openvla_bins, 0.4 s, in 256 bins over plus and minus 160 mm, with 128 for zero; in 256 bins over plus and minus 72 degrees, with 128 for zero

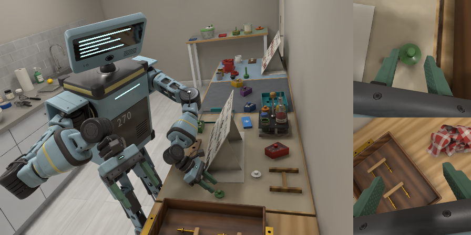R -95 201 716, 59 80 -8, -67 43 -60, 90. L 148 281 1097, 77 63 9, -32 50 -81, 40. Base. Camera 1682, -17 -87 -45

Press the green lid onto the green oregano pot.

128 128 128 128 128 128 208 147 143 129 127 128 128 92 128 128 128
